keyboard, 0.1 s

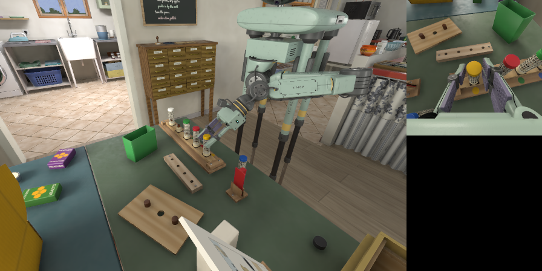R 18 379 575, -71 64 -30, -39 0 92, 35. Camera 472, 1 53 85, 100 -1 0

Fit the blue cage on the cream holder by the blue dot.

> r7 z7
